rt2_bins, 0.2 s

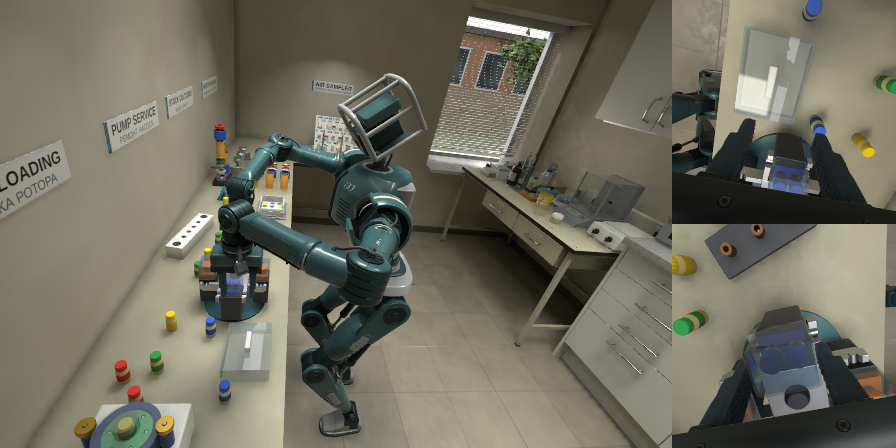R 450 72 154, 1 1 -100, -100 -4 -1, 58. L 407 350 215, -1 -1 -100, 100 3 -1, 54. Base. Camera 303 968 762, -15 -87 -48, -99 9 14

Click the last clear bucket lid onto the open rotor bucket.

0 128 128 121 128 128 128 138 128 128 128 128 128 128 129 128 128 128
